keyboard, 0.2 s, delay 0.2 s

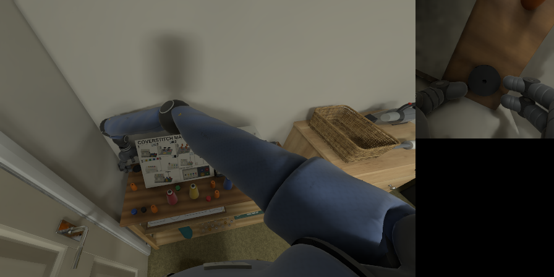R -469 858 587, -1 100 -1, -81 -1 -59, 50, tips 0 -37 161, 15 35 161, -15 35 161. Base. Camera 882, 0 71 70, 100 0 0

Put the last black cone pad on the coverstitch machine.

> d2 f7
